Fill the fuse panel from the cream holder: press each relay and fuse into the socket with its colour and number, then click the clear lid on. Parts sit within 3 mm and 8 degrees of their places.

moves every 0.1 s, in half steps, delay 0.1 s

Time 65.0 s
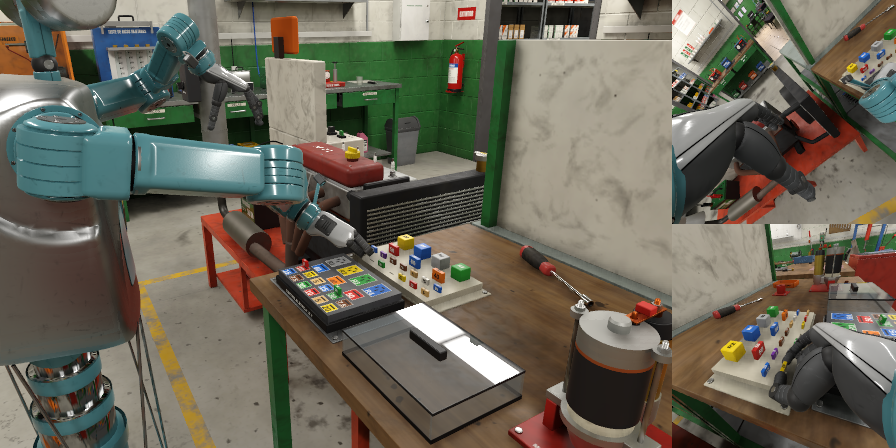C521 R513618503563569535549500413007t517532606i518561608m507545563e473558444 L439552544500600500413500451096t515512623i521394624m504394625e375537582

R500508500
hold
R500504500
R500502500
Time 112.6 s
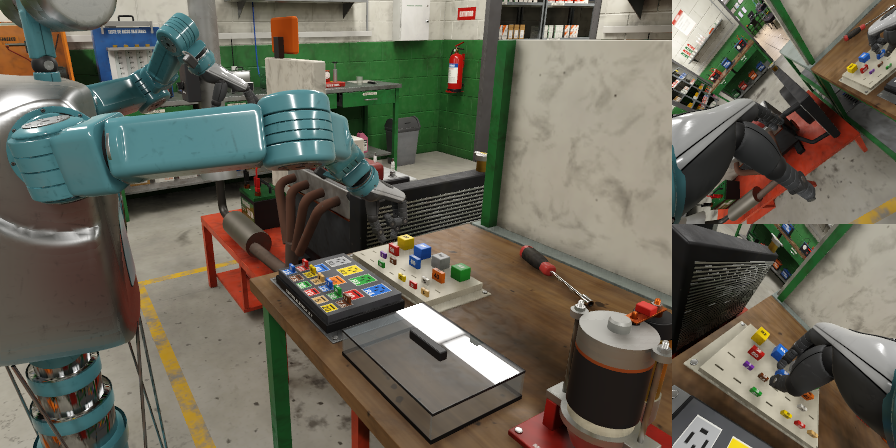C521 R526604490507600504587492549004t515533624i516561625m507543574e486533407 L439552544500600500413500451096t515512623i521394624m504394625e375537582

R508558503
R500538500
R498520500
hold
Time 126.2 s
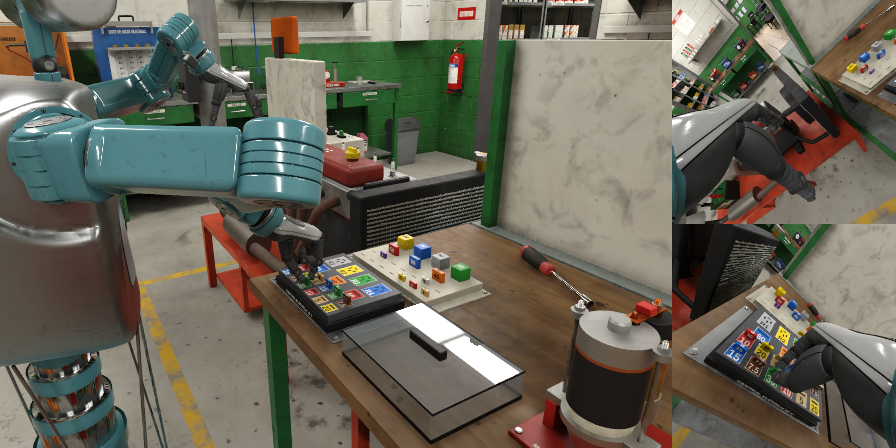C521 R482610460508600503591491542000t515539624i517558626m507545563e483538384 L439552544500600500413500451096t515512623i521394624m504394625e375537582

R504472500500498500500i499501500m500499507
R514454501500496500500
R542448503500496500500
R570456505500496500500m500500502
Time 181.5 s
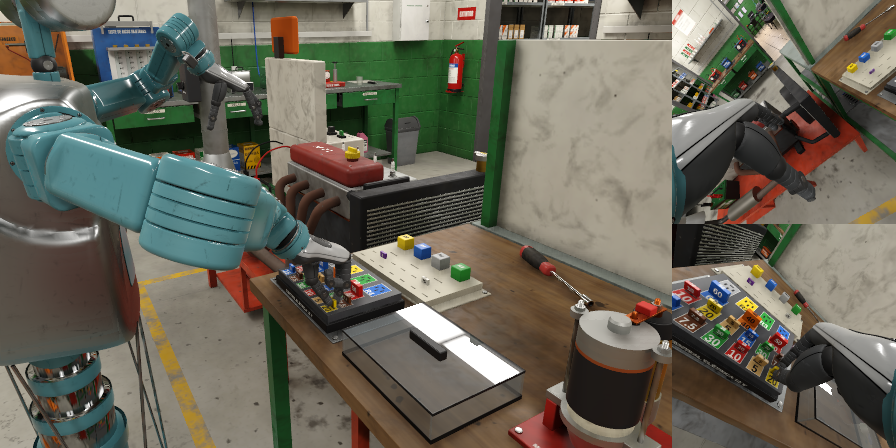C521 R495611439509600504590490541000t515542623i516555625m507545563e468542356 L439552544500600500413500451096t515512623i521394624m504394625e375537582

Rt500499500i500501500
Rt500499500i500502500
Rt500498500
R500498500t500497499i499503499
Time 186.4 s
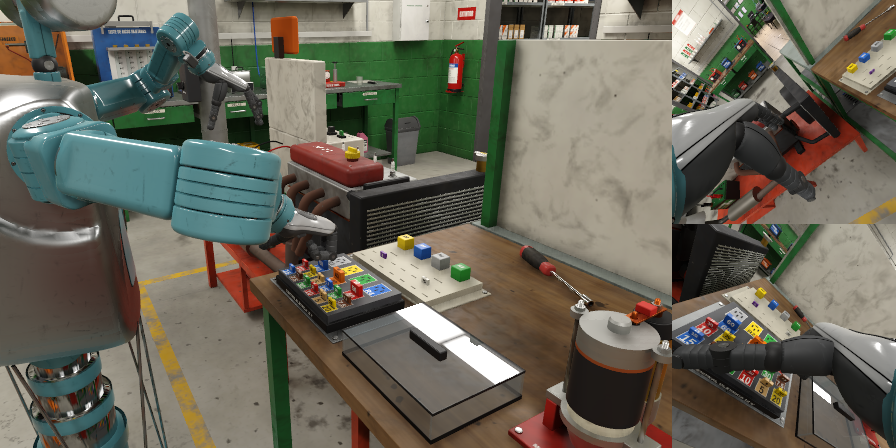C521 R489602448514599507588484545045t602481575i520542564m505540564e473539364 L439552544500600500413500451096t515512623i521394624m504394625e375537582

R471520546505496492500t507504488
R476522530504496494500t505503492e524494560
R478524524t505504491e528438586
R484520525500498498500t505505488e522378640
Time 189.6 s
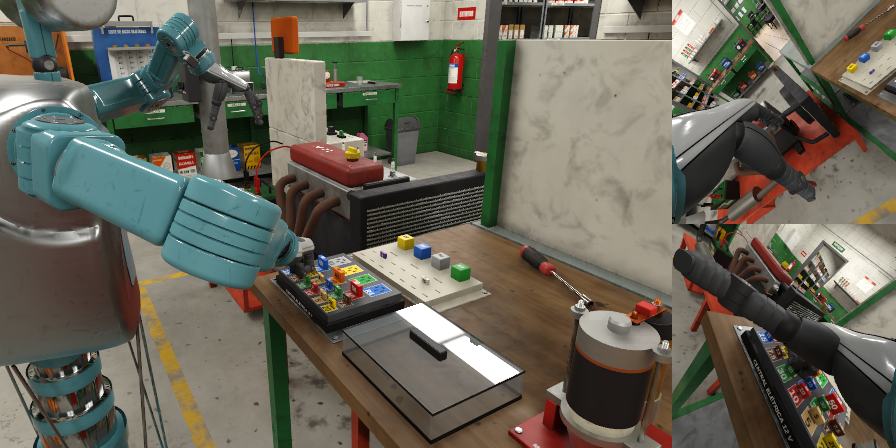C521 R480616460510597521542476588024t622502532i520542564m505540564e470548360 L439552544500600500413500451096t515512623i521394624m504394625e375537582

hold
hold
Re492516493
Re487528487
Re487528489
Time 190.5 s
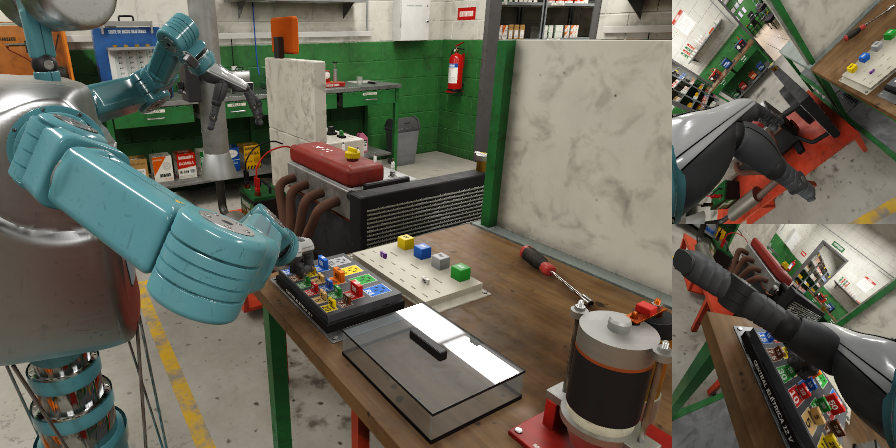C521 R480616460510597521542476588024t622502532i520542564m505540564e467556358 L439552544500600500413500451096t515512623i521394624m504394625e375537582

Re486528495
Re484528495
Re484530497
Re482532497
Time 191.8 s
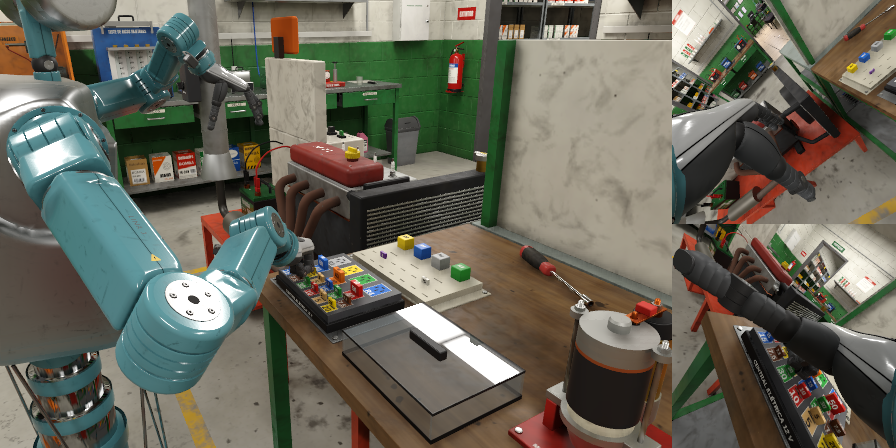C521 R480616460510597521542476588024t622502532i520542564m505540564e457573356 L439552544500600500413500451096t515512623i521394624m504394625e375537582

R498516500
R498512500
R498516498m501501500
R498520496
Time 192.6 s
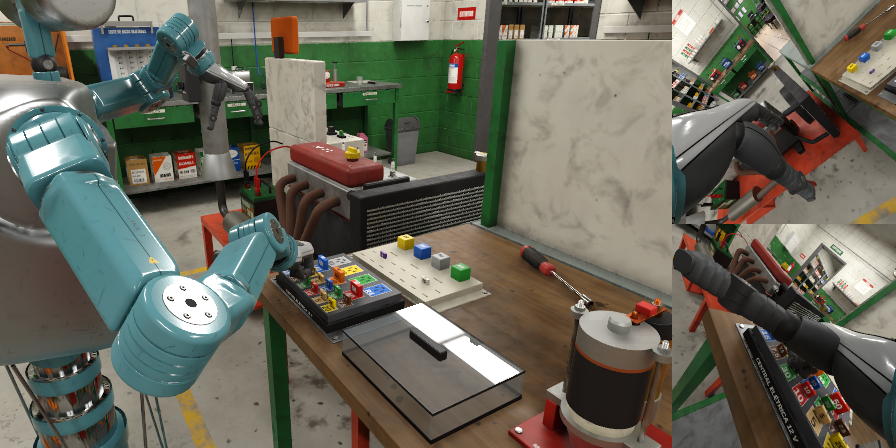C521 R480618461511597523541475587024t622502532i520542564m506541563e456574356 L439552544500600500413500451096t515512623i521394624m504394625e375537582

Rm498496503
R497528492
R497536490m499499501
R497538490m500500501
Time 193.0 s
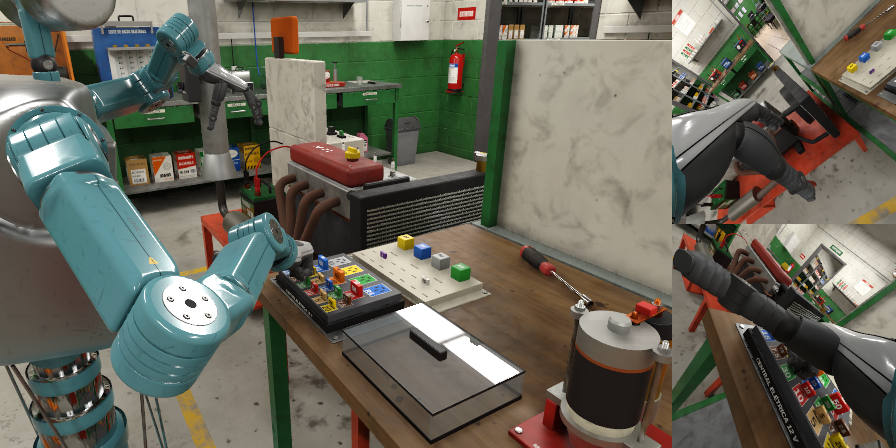C521 R480618460512597523541474587023t622502532i520542564m505538564e456574356 L439552544500600500413500451096t515512623i521394624m504394625e375537582

hold
hold
hold
R500512498
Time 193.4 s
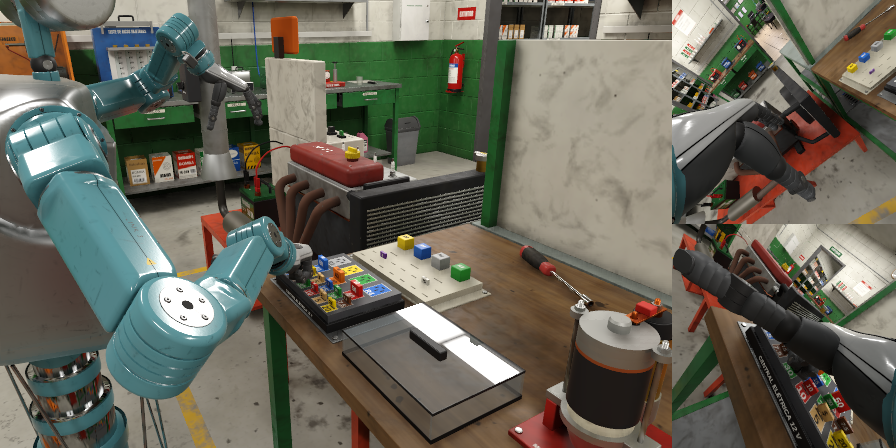C521 R480619460512596523541474587023t622502532i520542564m505539565e456574355 L438552544500600500413500451096t515512623i521394624m504394625e375537582

R504496500
R511486491
R516480479
R516488471
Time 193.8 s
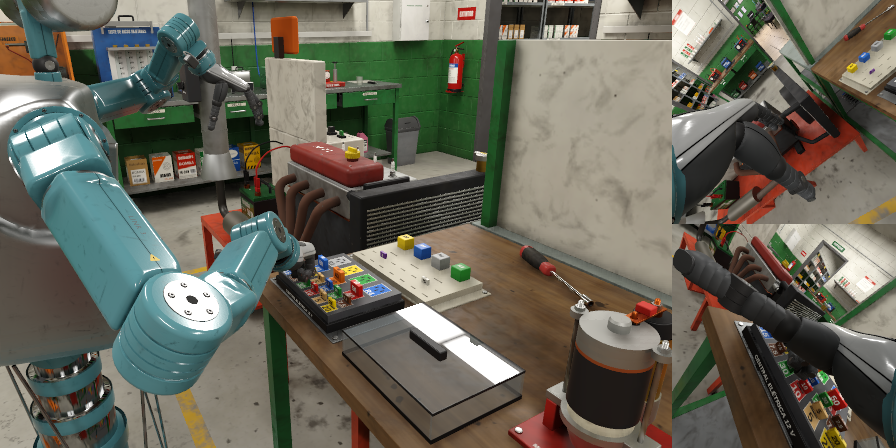C521 R481617458510597521542476588023t622502532i520542564m505538566e457573355 L439552544500600500413500451096t515512623i521394624m504394625e375537582

R516502471
R514508479
R507510488
R500516494
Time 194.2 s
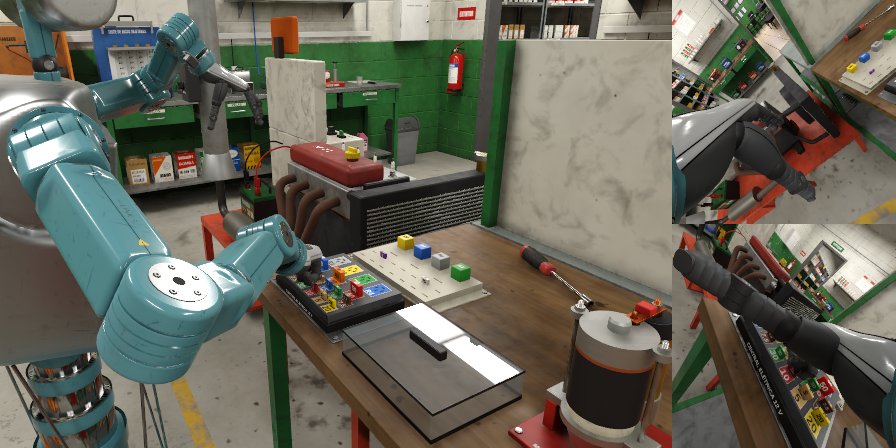C521 R484617453510597522542476588023t622502532i520542564m505538566e456566351 L439552544500600500413500451096t515512623i521394624m504394625e375537582

R498522496
R496530494
R497536492
R497538490
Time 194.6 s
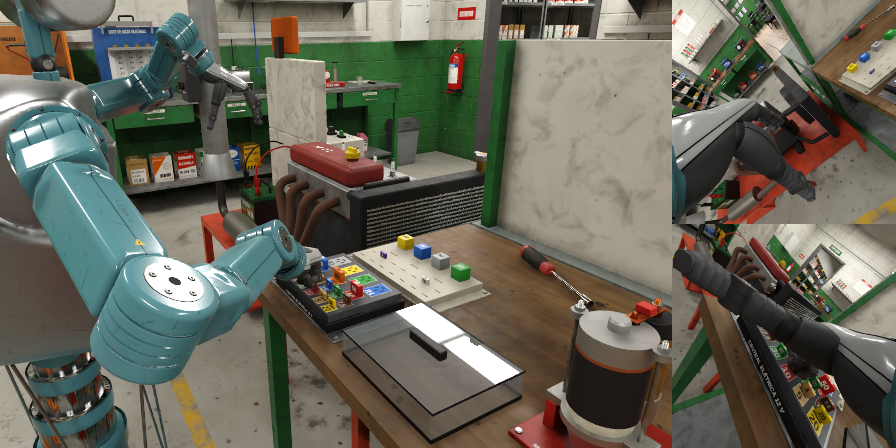C521 R484618453512597523541474587023t622502532i520542564m505539565e455566351 L438552544500600500413500451096t515512623i521394624m504394625e375537582

R498528494
R500512496
R504496498
R511486491
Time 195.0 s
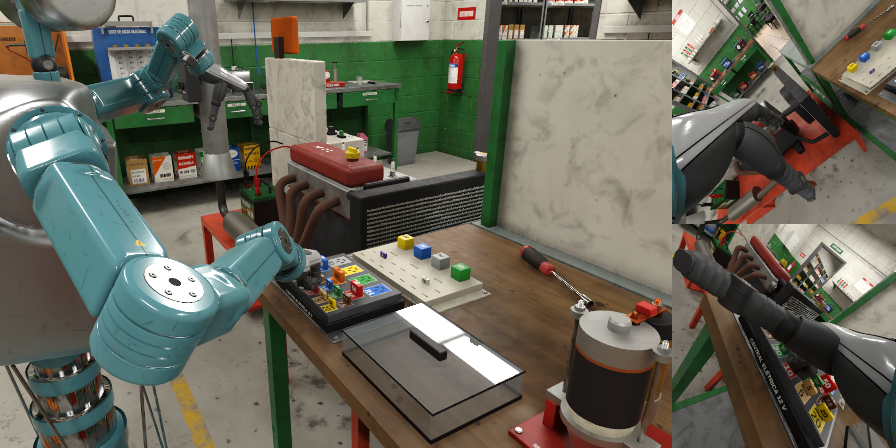C521 R484619453511597522542476588023t622502532i520542564m505539566e455566351 L439553544500600500413500451096t515512623i521394624m504394625e375537582

R514480479
R516488471
R516502471
R512510479
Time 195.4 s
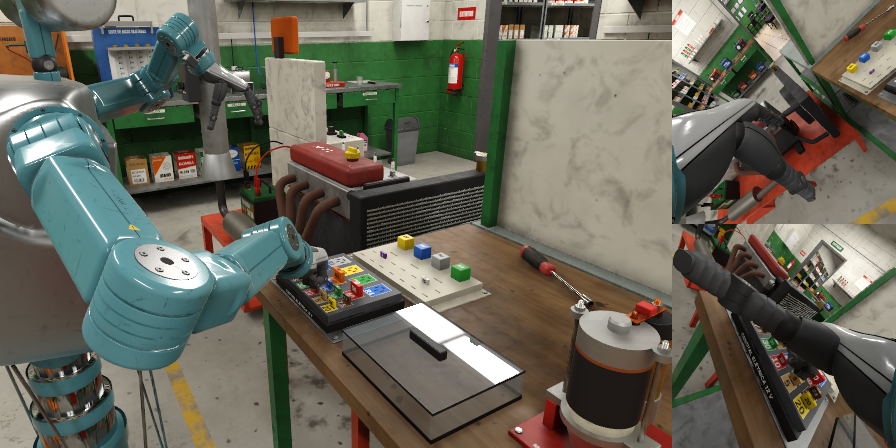C521 R487616448510597522542476588023t622502532i520542564m505538566e455560348 L439552544500600500413500451096t515512623i521394624m504394625e375537582

R505512488
R500516494
R498522496
R498530494
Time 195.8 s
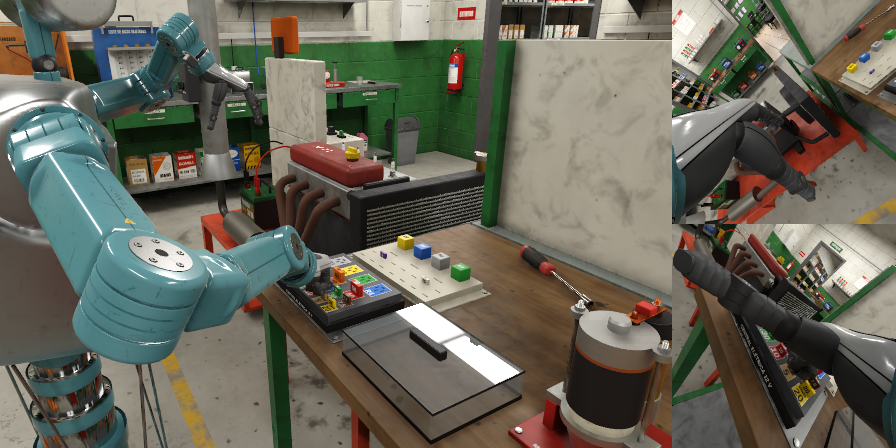C521 R489618446511597522542475587023t622502532i520542564m505538565e455558347 L439552544500600500413500451096t515512623i521394624m504394625e375537582

R497536492
R497536490
R499528492
R500512496
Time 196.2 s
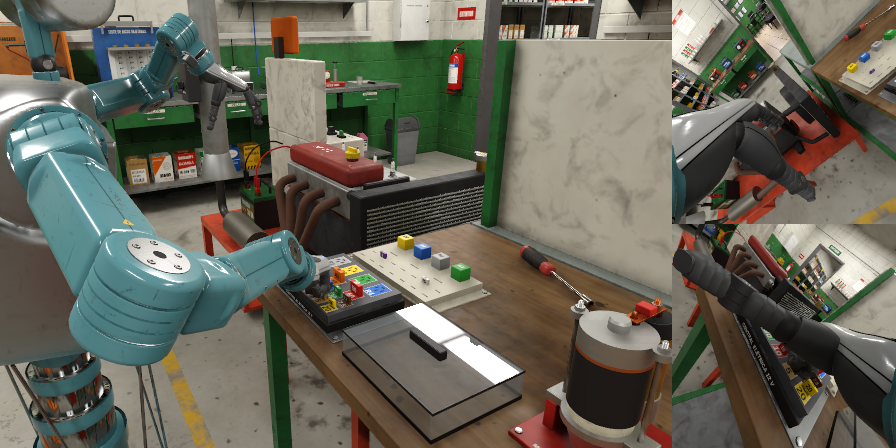C521 R488619446512597523541474587023t622502532i520542564m505539565e454558347 L438552544500600500413500451096t515512623i521394624m504394625e375537582

R502496498
R509486489
R514480479
R516488471
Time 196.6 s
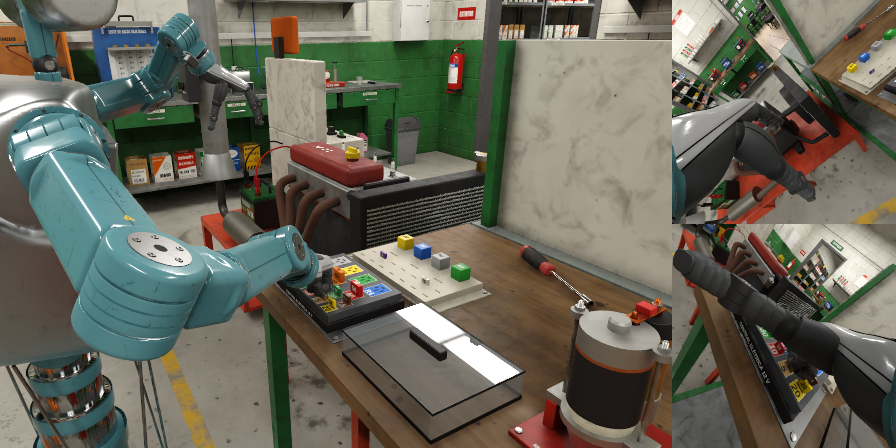C521 R490617444510597521542476588023t622502532i520542564m505538566e455557346 L439552544500600500413500451096t515512623i521394624m504394625e375537582

R518502471
R512510479
R505512488
R500516494
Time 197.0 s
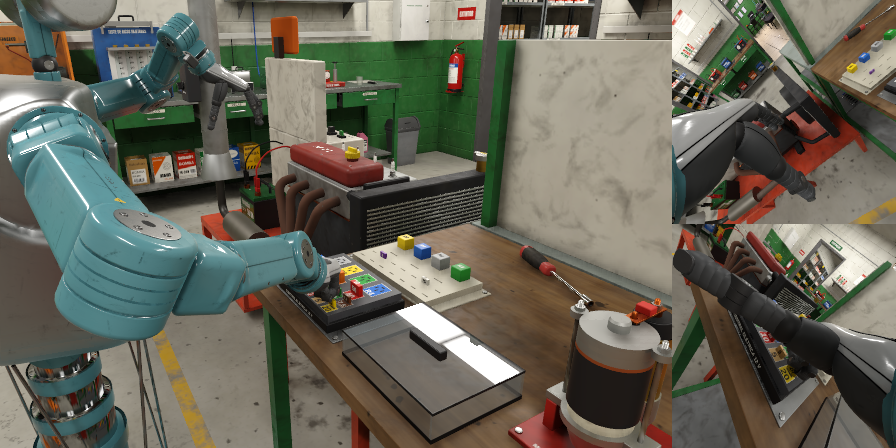C521 R492617439510597522542476588023t622502532i520542564m505538566e454550344 L439552544500600500413500451096t515512623i521394624m504394625e375537582

R498522498
R498530494
R497536492
R497536490
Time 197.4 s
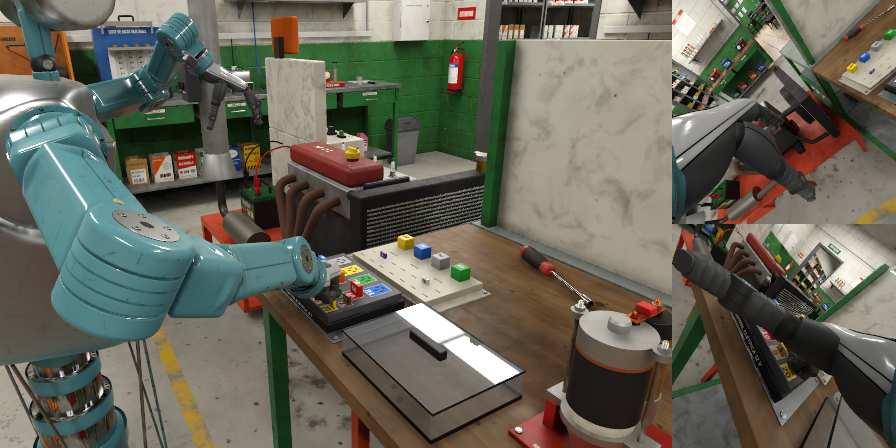C521 R493618439512597523541474587023t622502532i520542564m505539564e454551344 L438552544500600500413500451096t515512623i521394624m504394625e375537582

hold
R496530494
hold
R496528494
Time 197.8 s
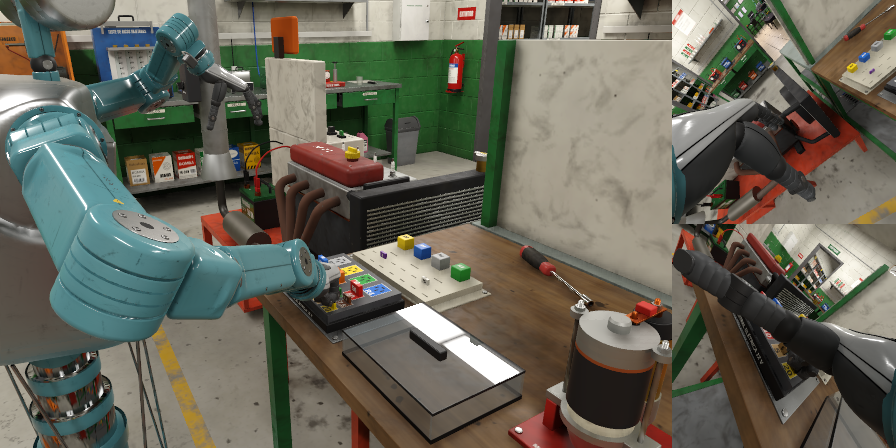C521 R493619439512596523541474587023t622502532i520542564m505539564e453551344 L438552544500600500413500451096t515512623i521394624m504394625e375537582

R498512498
R500496504
R497480516
R490468533
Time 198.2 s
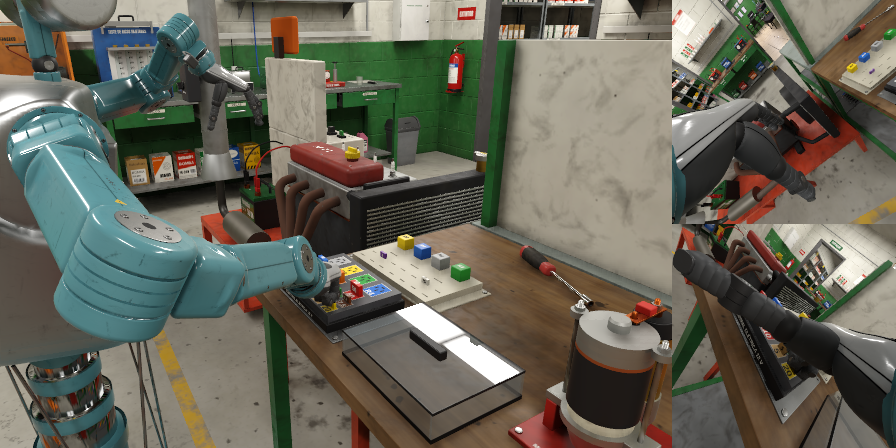C521 R493618439510597521542476588023t622502532i520542564m505538565e454551344 L439553544500600500413500451096t515512623i521394624m504394625e375537582

R478478559
R472492578
R471498588
R469498590
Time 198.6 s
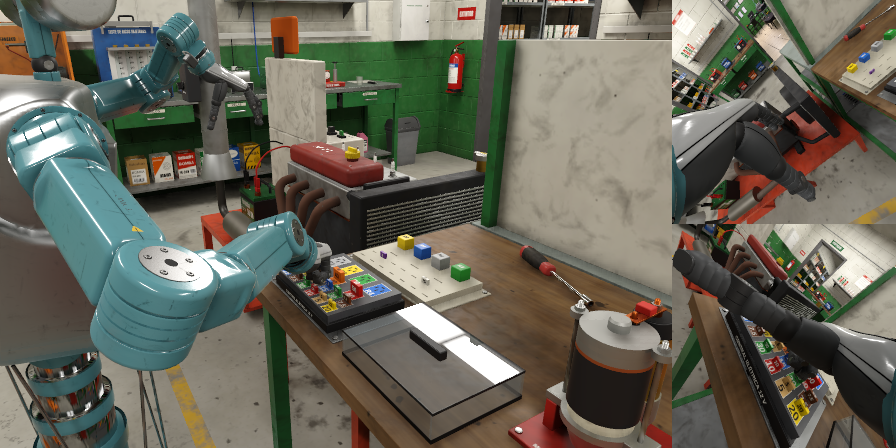C521 R488614453510597521542476588023t622502532i520542564m505538565e456561349 L439552544500600500413500451096t515512623i521394624m504394625e375537582

R467500588
R470500586
R474502574
R479506561
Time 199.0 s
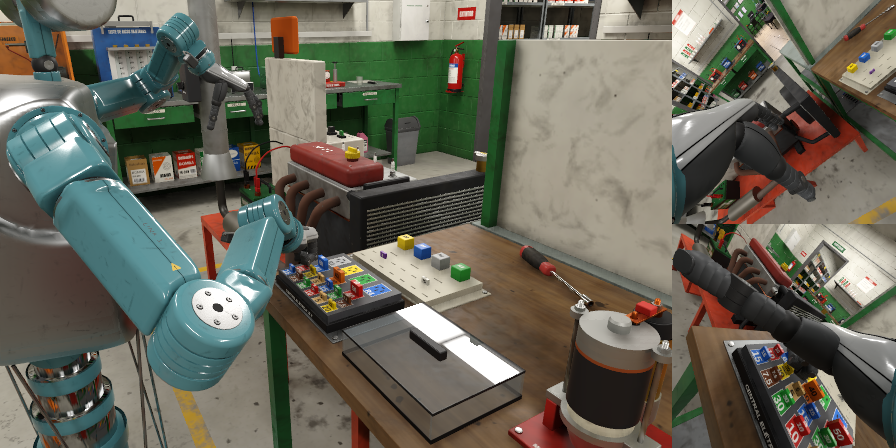C521 R482614469510597521542476588023t622502532i520542564m505538565e461580365 L439552544500600500413500451096t515512623i521394624m504394625e375537582

R485512537
R493514518
R498516506
R500514500
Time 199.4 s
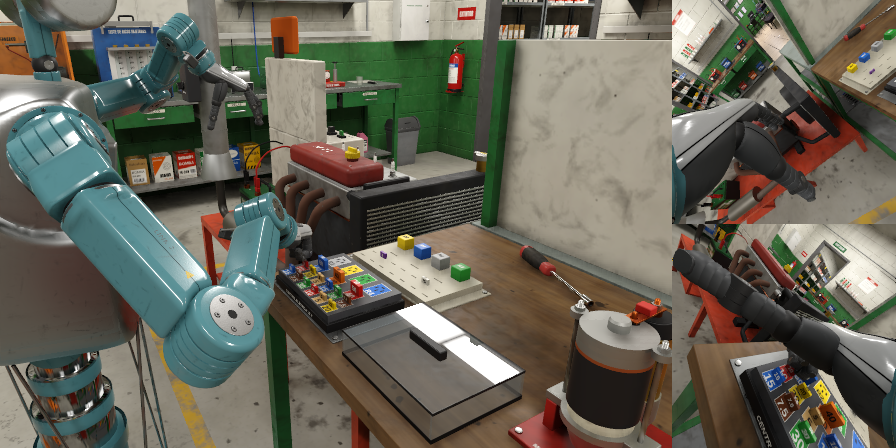C521 R479616478510597521542476588023t622502532i520542564m505538565e461587375 L439552544500600500413500451096t515512623i521394624m504394625e375537582

R500516498
R498522496
R497530492
R497536490
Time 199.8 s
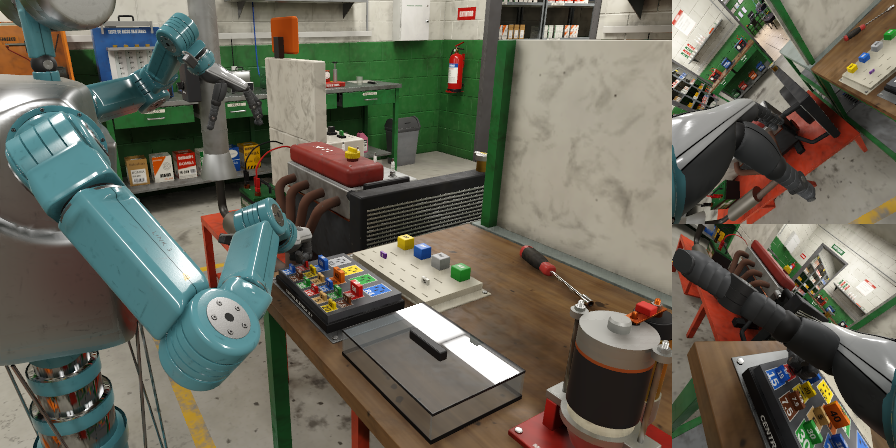C521 R479618479511597523542475587023t622502532i520542564m505538565e460588374 L439552544500600500413500451096t515512623i521394624m504394625e375537582

R499536490
R498528494496500504500
R500512498
R502496498
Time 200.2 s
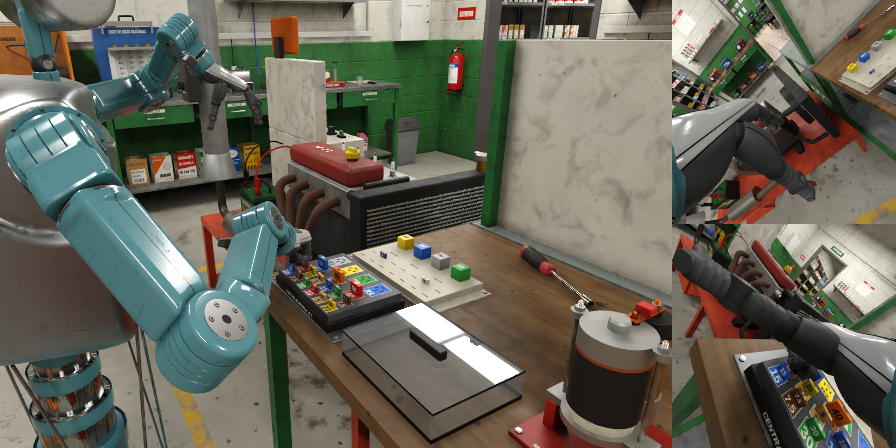C521 R479619478512597523541474587023t622502532i520542564m505539565e460588374 L438552544500600500413500451096t515512623i521394624m504394625e375537582

R509486489
R514480477
R516488471
R518502471
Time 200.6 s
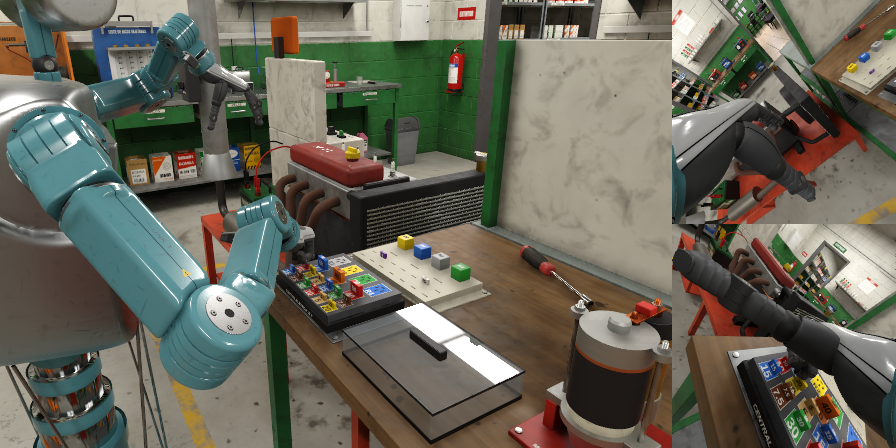C521 R481616475510597521542476588023t622502532i520542564m505538566e461585372 L439552544500600500413500451096t515512623i521394624m504394625e375537582

R514510479
R505512488
R500516494
R498522496
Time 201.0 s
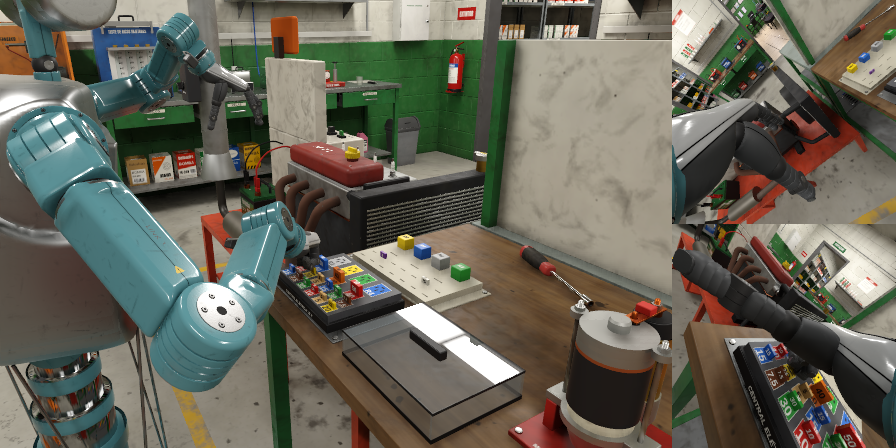C521 R483617471510597522542476588023t622502532i520542564m505538565e461582367 L439552544500600500413500451096t515512623i521394624m504394625e375537582

R498530494
R497538492
hold
R501530492
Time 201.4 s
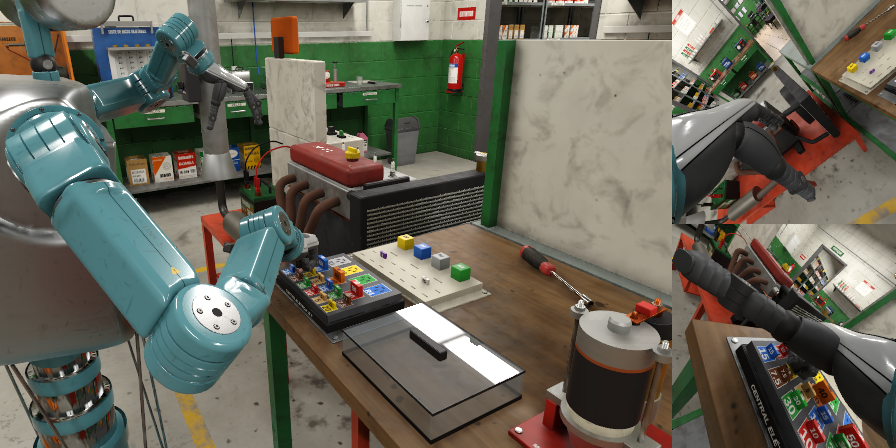C521 R482618471512597523541474588023t622502532i520542564m505539565e460582367 L438552544500600500413500451096t515512623i521394624m504394625e375537582

R500512496
R504496498
R513480483
R523468464
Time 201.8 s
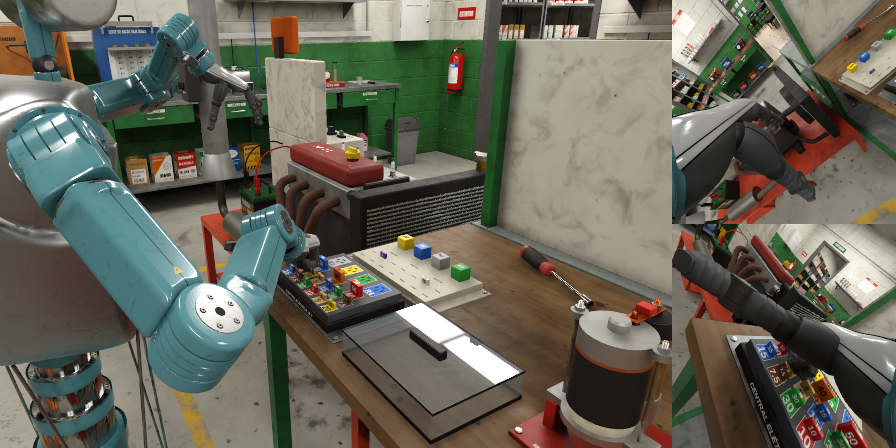C521 R483618471511597521542476588023t622502532i520542564m505538566e460582367 L439553544500600500413500451096t515512623i521394624m504394625e375537582

R532476446
R537496439
R528510452
R514516473
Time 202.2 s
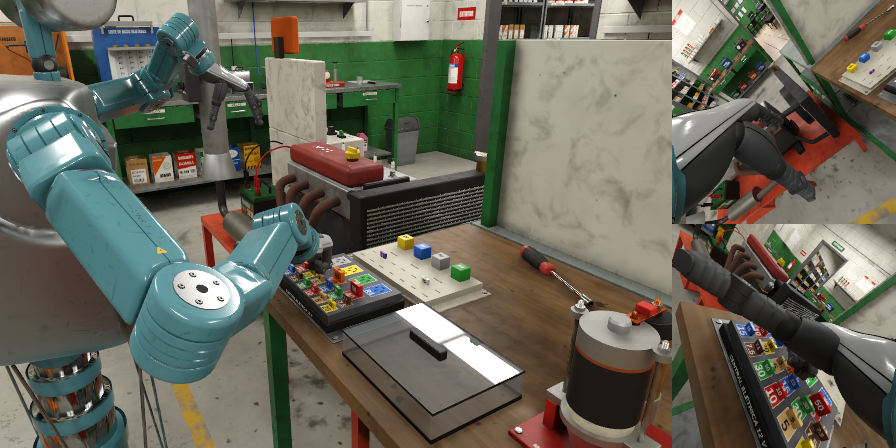C521 R490615459511597521542476588023t622502532i520542564m505538566e460571358 L439552544500600500413500451096t515512623i521394624m504394625e375537582

R505516490
R502514496
R500518498
R498522498
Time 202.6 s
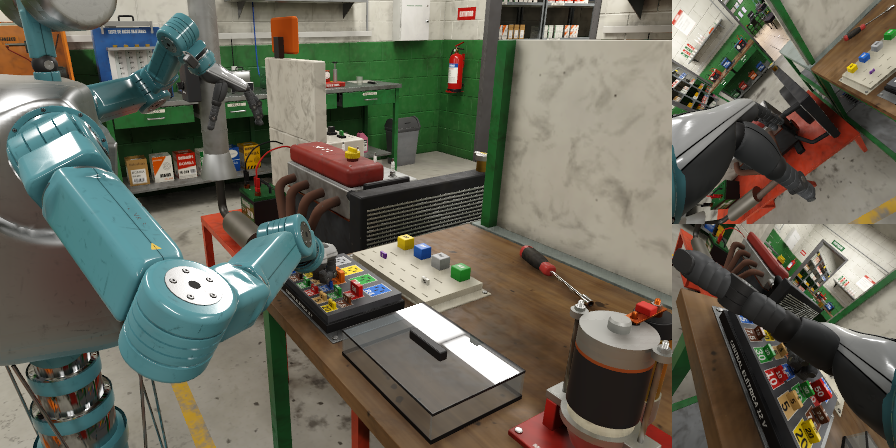C521 R491618457511597522542476588023t622502532i520542564m505538565e459569355 L439552544500600500413500451096t515512623i521394624m504394625e375537582

R496530494
R495536492
R497536490
R498528494
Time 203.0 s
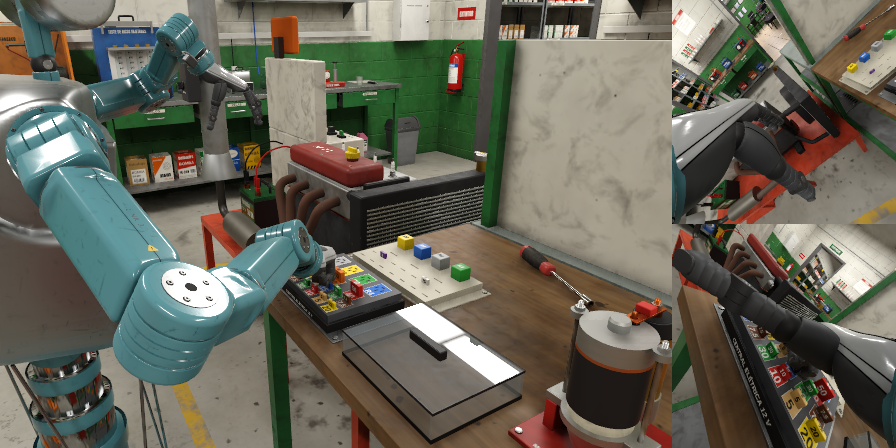C521 R491619457512597523541474587023t622502532i520542564m505539565e458570355 L438552544500600500413500451096t515512623i521394624m504394625e375537582

R500512496
R502496498
R509486491
R514480479
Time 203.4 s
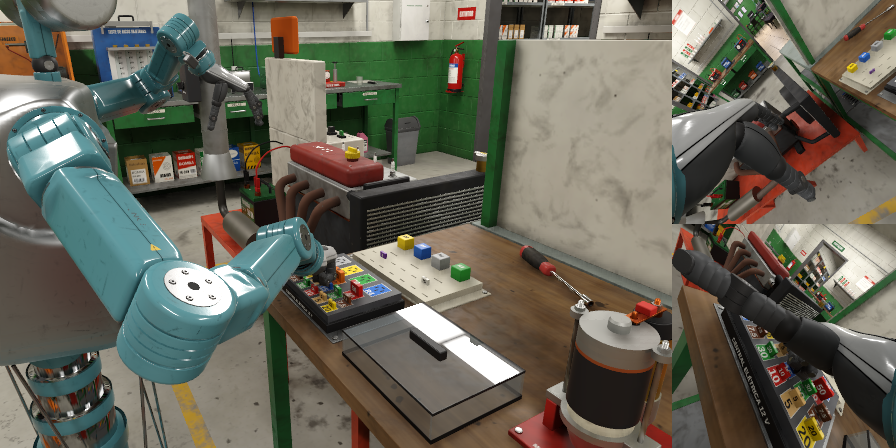C521 R491618456511597521542476588023t622502532i520542564m505538566e458569355 L439553544500600500413500451096t515512623i521394624m504394625e375537582

R516488471
R518502471
R514510479
R505512488
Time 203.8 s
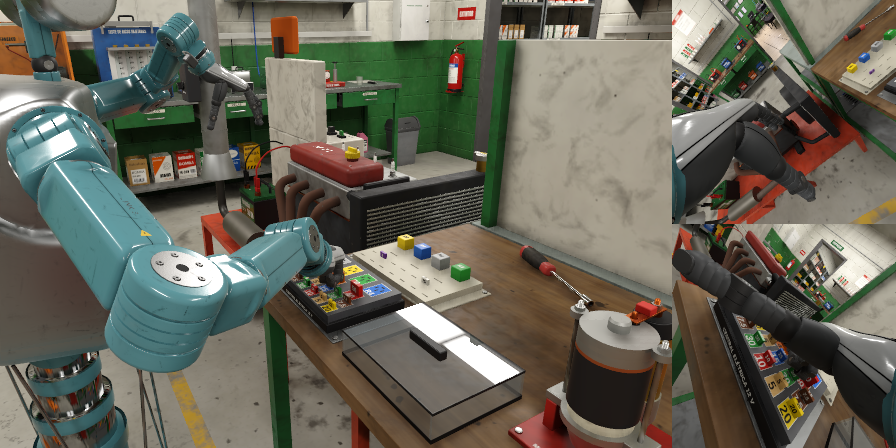C521 R495617451510597521542476588023t622502532i520542564m505538566e458563352 L439552544500600500413500451096t515512623i521394624m504394625e375537582

R500516494
R498522496
R496530494
R497538490
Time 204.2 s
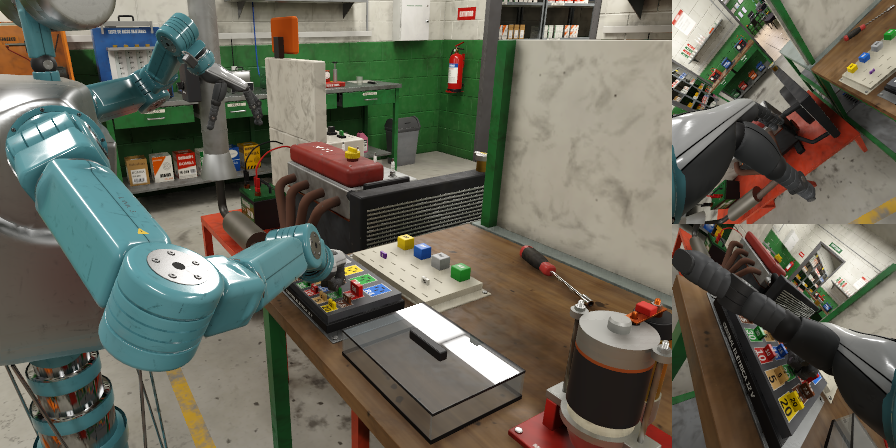C521 R495618450512597523541475588023t622502532i520542564m505538565e457563351 L438552544500600500413500451096t515512623i521394624m504394625e375537582

R497538490
R497532492
R498512496
R502496498
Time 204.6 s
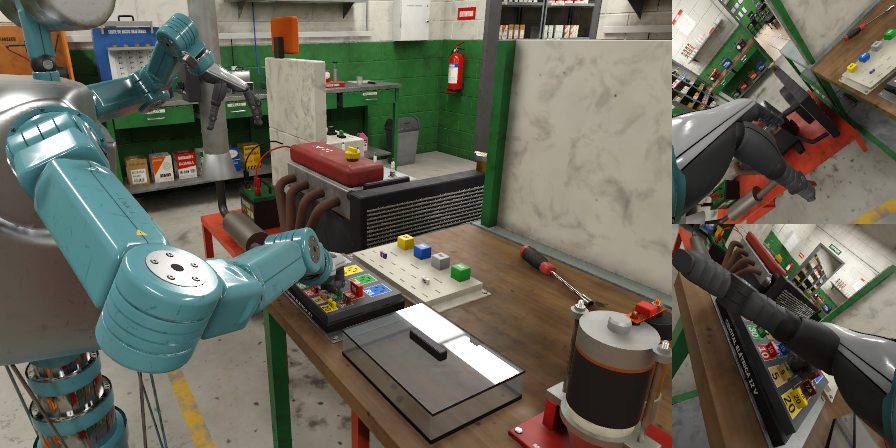C521 R495619450512597522541474588023t622502532i520542564m505539565e457563351 L438552544500600500413500451096t515512623i521394624m504394625e375537582

R509486491
R514480479
R516488471
R516502471
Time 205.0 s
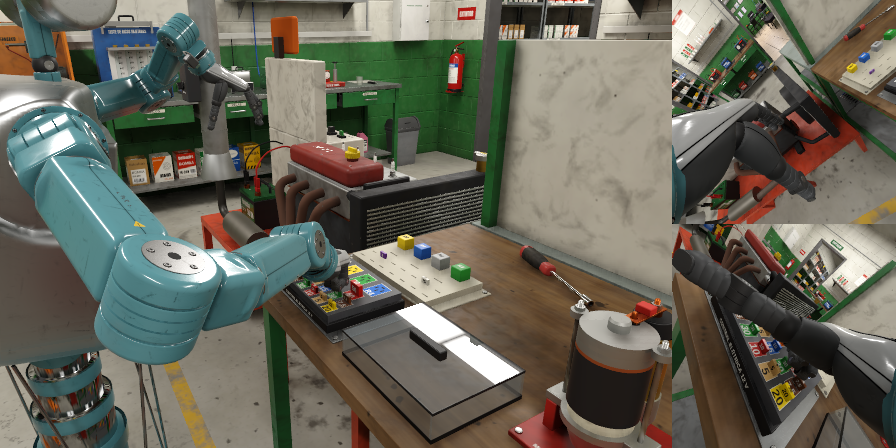C521 R497616446511597521542476588023t622502532i520542564m505538566e457560349 L439552544500600500413500451096t515512623i521394624m504394625e375537582

R512510479
R507512488
R500516494
R498522496
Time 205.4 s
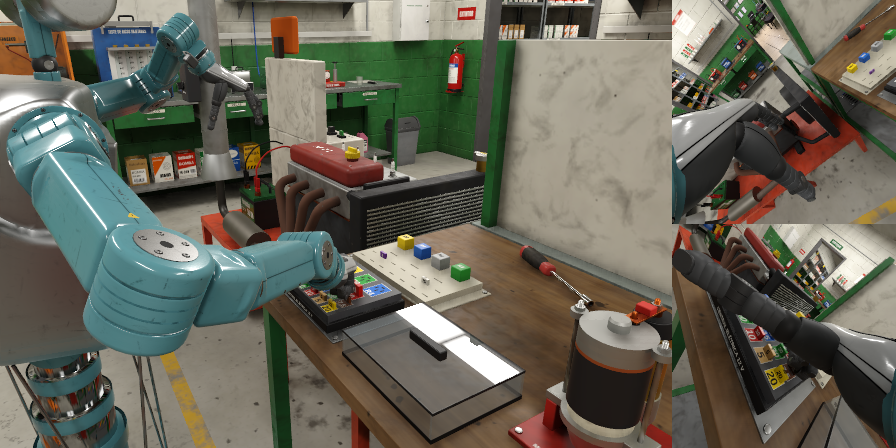C521 R499618442510597521542476588023t622502532i520542564m505538566e456556348 L439552544500600500413500451096t515512623i521394624m504394625e375537582

R496528494
R497536492
R497536492
hold
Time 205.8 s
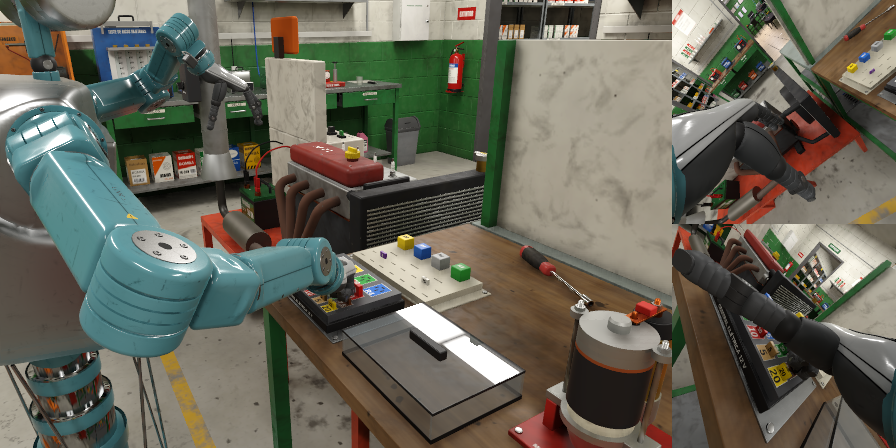C521 R499619442512597523541474587023t622502532i520542564m505539565e456557348 L438552544500600500413500451096t515512623i521394624m504394625e375537582

hold
hold
R498512498
R500496500m500500501
R500488502
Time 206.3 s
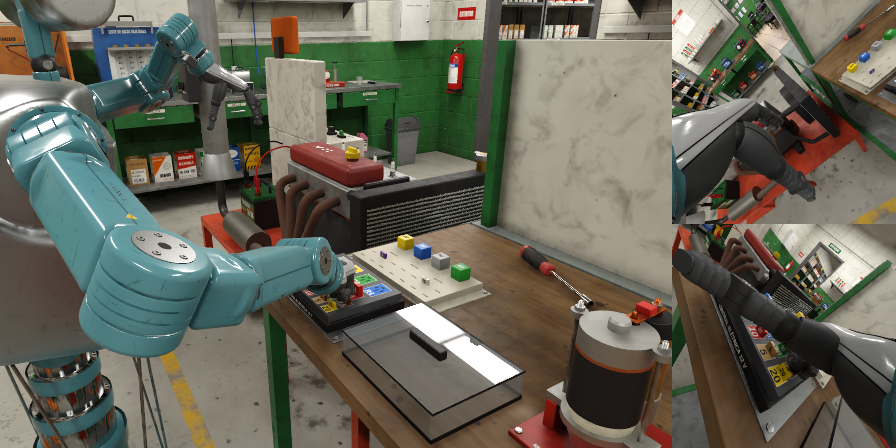C521 R499619442512597523541474588023t622502532i520542564m505539565e456557348 L438552544500600500413500451096t515512623i521394624m504394625e375537582

R500478502500502502500
R500466502498514504500
R502456502496526504500
R506452500496532504500
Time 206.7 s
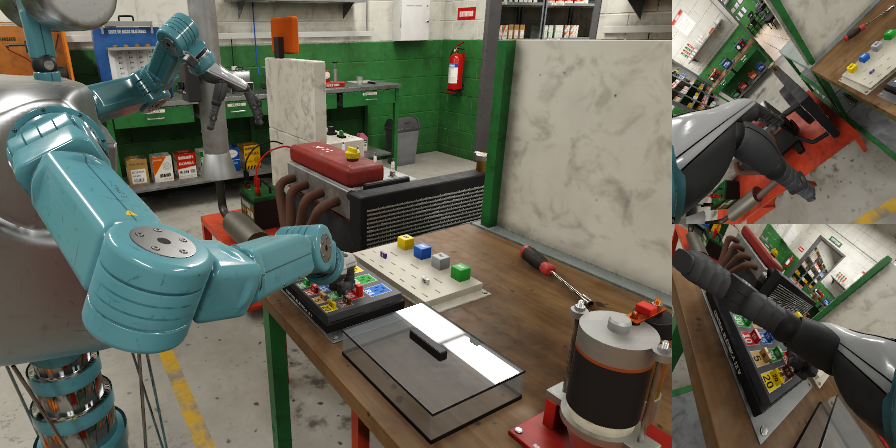C521 R499614442510597520546477586023t622502532i520542564m505539566e456555347 L439552544500600500413500451096t515512623i521394624m504394625e375537582

R508452499496532506500
R512460497494532506500
R514468497494534504500
R516476495494534504500
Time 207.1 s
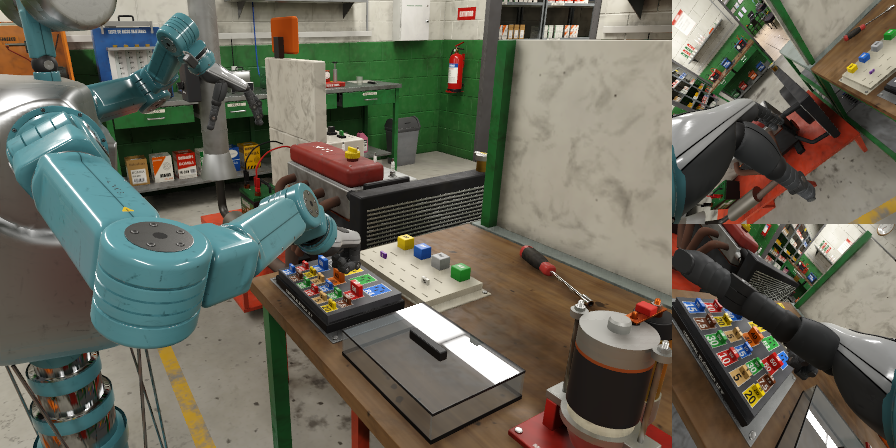C521 R501604442511599514566483574023t622502532i520542564m505539566e457555348 L439552544500600500413500451096t515512623i521394624m504394625e375537582

R516484495494532506500
R512492497496532506500
R508498499496530504500
R504500500496518502500
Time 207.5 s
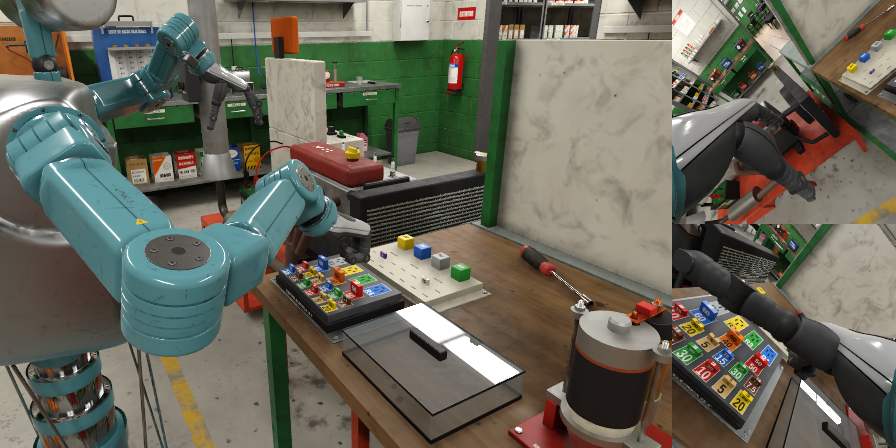C521 R504601441510599508580488558023t622502532i520542564m505539566e460560353 L439552544500600500413500451096t515512623i521394624m504394625e375537582

hold
hold
hold
hold
hold
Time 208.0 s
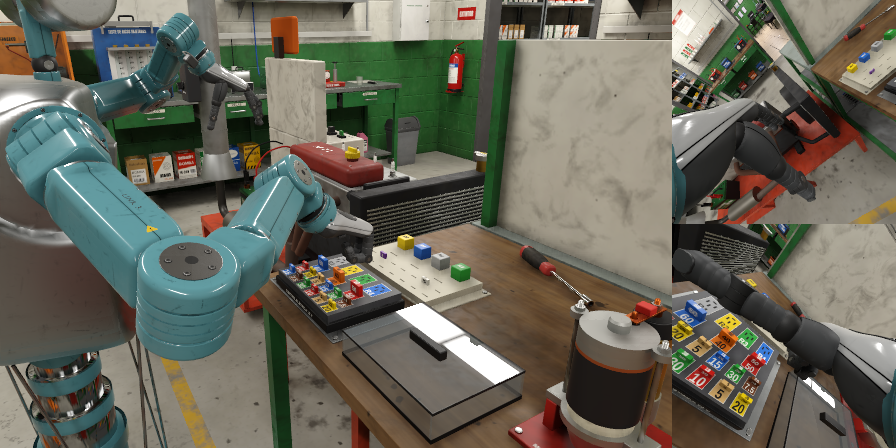C521 R505601441509599505587490549023t622502532i520542564m505539566e462563355 L439552544500600500413500451096t515512623i521394624m504394625e375537582

R500502500
hold
R500502500
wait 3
Rt496493515i500495512m500499504
Rt481484546i500501541m500499522
Rt456481567i502531559m501528551
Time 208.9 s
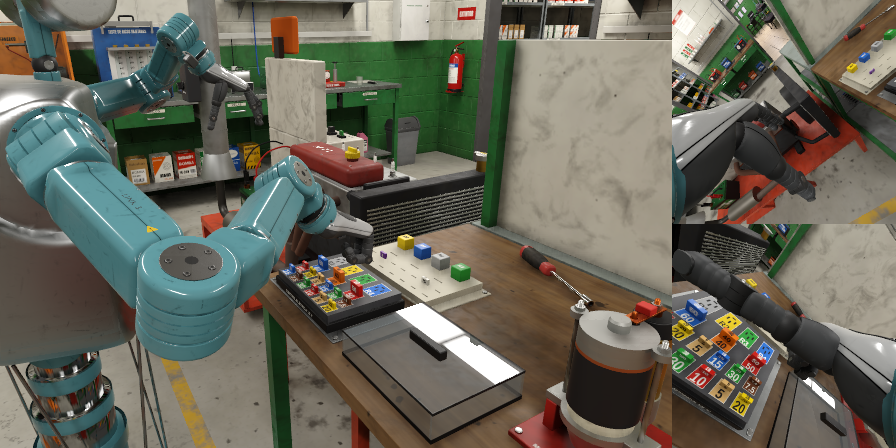C521 R505601441509599505587490549023t622502532i520541564m505539566e462563355 L439552544500600500413500451096t515512623i521394624m504394625e375537582

Rt428488568i507563547m502561553
Rt413501547i504561520m502559534
Ri499538499m501538509
Rm500520500
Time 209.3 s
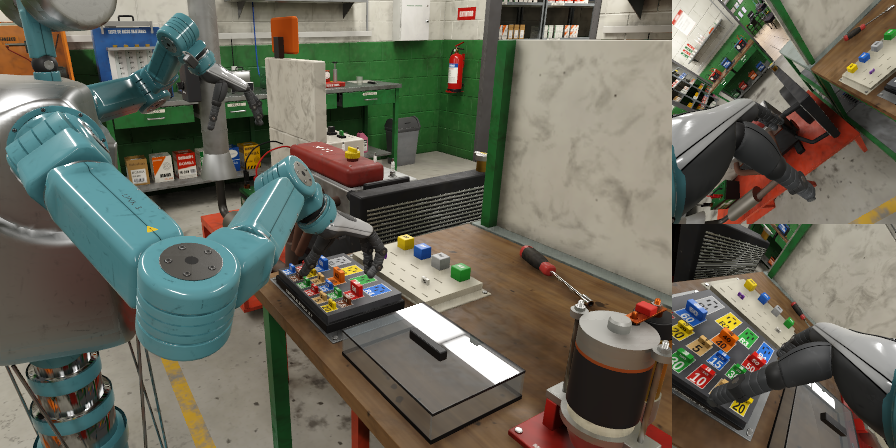C521 R505601441509599505587490549094t550481616i525592628m506587625e462563355 L439552544500600500413500451096t515512623i521394624m504394625e375537582

Rt488503501
R502500500t495504501i500495500m500496499
R504496502t498509502i500489501m500489500
R504490506502500498500t499512502i500485501m500489500
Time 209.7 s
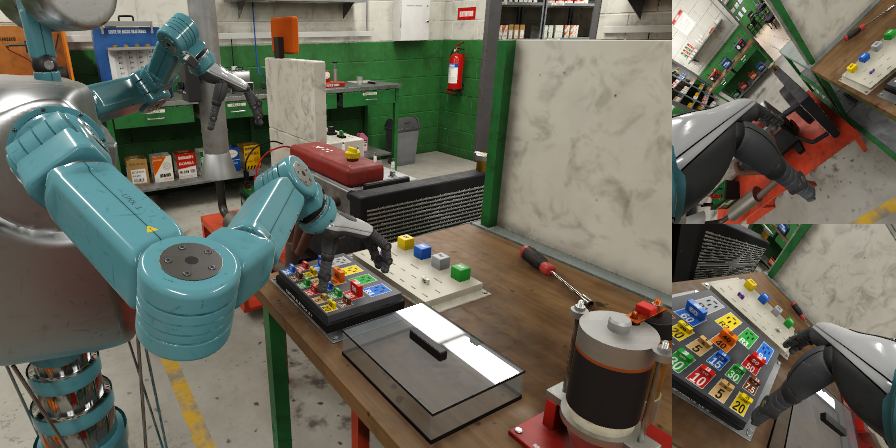C521 R505601441509599505587490549096t516488623i524604625m506604625e462563355 L439552544500600500413500451096t515512623i521394624m504394625e375537582

R505484508t500513500i500487500m500489500
R505484508500500498500t500511500i500488500m500488500
R506488506500500496500t500509500i500488500m500488500
R504492504t500511500i500488500m500488500
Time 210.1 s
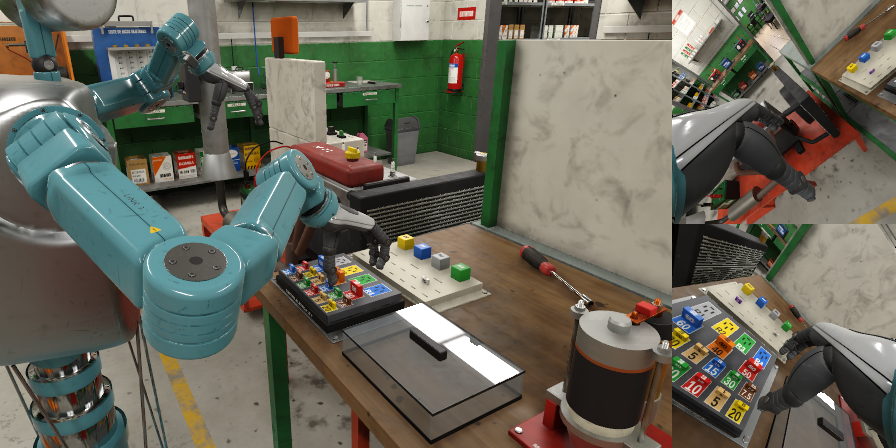C521 R506598442510599506586488549069t515503625i524586625m506588625e463564356 L439552544500600500413500451096t515512623i521394624m504394625e375537582

R502496502502500498500t500511500i500489500m500488500
Rt500510500i500495500m500495500
Rt500510500i500497500m500495500
Rt500507499i500495499m500495499
